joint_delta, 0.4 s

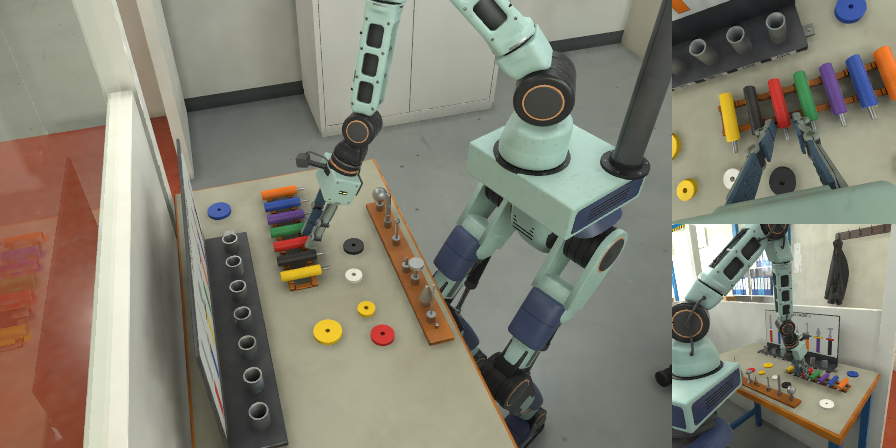R joints 52 38 19 133 17 -15 -35, 421 -230 39, 40 -15 -91, -36 -93 0, 31. Torso joints 336. Base. Camera 891 630 946, -39 -63 -67, -83 56 -4

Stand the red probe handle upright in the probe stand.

R502508501500497493500500 B500500500
